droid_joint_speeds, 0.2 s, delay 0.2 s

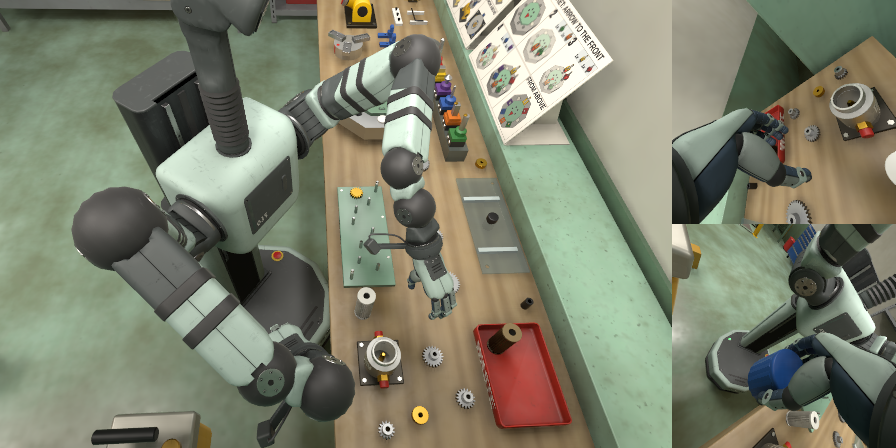R joints 161 14 -7 102 -27 -94 -136, 360 -256 182, 0 0 -100, -91 41 0, 51, tips 12 6 105, 18 69 105, 3 70 105, -10 65 102. L joints 136 15 64 105 50 -5 -21, 501 -9 139, 1 0 -100, -90 43 -1, 56, tips 12 -5 104, 18 -74 105, 4 -74 106, -10 -74 102. Torso joints 588. Base. Camera 504 -369 845, -28 49 -83, 84 54 4

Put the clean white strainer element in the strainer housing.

[-0.01, 0.00, 0.01, -0.01, 0.00, 0.00, 0.00, 0.55, 0.000, 0.000, 0.000, 0.000, 0.000, 0.000, 0.000, 0.000, 0.000, 0.000, 0.000, 0.000, 0.15, -0.09, 0.17, 0.54, 0.04, 0.18, 0.51, 0.30, 0.000, 0.000, 0.000, 0.000, 0.000, 0.000, 0.000, 0.000, 0.000, 0.000, 0.000, 0.000, 0.000, 0.000, 0.000, 0.00]
